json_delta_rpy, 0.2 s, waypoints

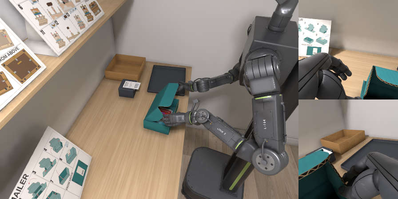R 449 -44 935, 63 48 -61, 61 -79 0, 2, tips 14 30 105, 19 45 106, 4 43 104, -10 38 101, -23 40 92. L 382 224 1002, 53 -51 -68, -75 -65 -10, 42, tips 13 -12 104, 17 -67 106, 4 -67 105, -10 -67 102, -23 -68 91. Base. Camera 212 898 1763, 28 -67 -69, -92 -40 1

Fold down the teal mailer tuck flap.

{"right": {"position": {"x": 0.0, "y": 0.6, "z": -1.0}, "rotation": {"roll": 0.0, "pitch": 0.2, "yaw": 0.2}, "grip": 0.00, "thumb": {"thumb_x": 0.4, "thumb_y": 10.2, "thumb_z": -3.1}, "index": {"index_x": -2.8, "index_y": -12.7, "index_z": -4.9}, "middle": {"middle_x": 0.0, "middle_y": 0.8, "middle_z": -0.1}, "ring": {"ring_x": 0.0, "ring_y": -0.1, "ring_z": 0.0}, "little": {"little_x": 0.3, "little_y": 0.3, "little_z": 0.7}}, "left": {"position": {"x": 3.7, "y": -9.4, "z": 22.2}, "rotation": {"roll": 8.2, "pitch": 1.8, "yaw": -7.3}, "thumb": {"thumb_x": -0.1, "thumb_y": 0.3, "thumb_z": -0.2}, "index": {"index_x": 0.1, "index_y": -0.6, "index_z": -0.9}, "middle": {"middle_x": 0.0, "middle_y": 0.4, "middle_z": -0.1}}, "base": {"forward": 0.0, "left": 0.2, "turn_left": 0.0}}
